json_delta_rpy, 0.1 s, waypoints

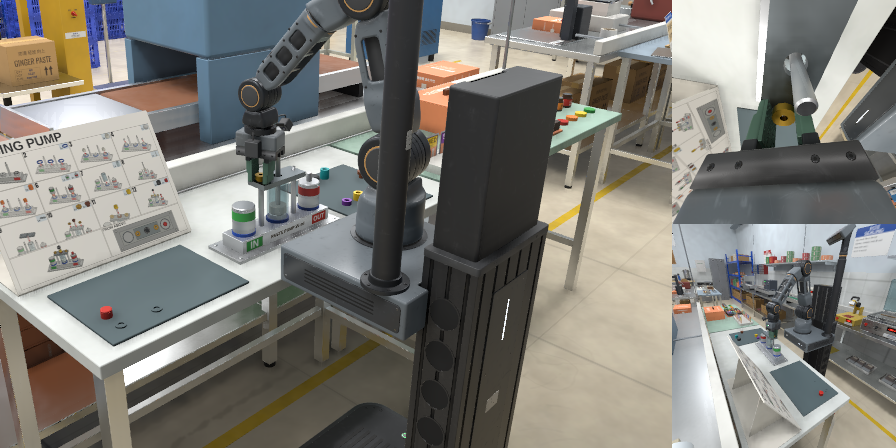R 377 64 158, 0 0 -100, -92 -38 0, 25. Base. Camera -703 1057 730, 59 -69 -43, -75 -66 4

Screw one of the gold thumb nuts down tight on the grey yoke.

{"arm": {"position": {"x": -0.1, "y": -0.2, "z": 0.2}, "rotation": {"roll": 0.0, "pitch": 0.0, "yaw": -39.9}, "grip": 0.15}}
